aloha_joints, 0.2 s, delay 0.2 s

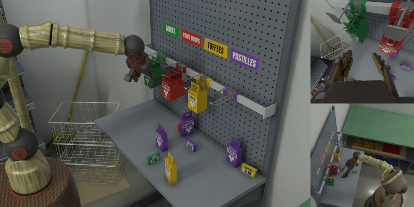R joints -15 -17 37 85 40 64 -62, 499 294 290, 8 62 -78, 89 -39 -22, 65. Torso joints 16. Base. Camera 603 -994 924, -4 86 -51, 100 3 -4
[-0.262, -0.296, 0.646, 1.489, 0.702, 1.120, -1.076, 0.49, 0.016, 0.000, 0.000, 0.000]

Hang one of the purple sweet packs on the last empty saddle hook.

[-0.044, -0.074, 0.705, 1.348, 0.878, 1.362, -1.552, 0.49, 0.016, 0.000, 0.000, 0.000]
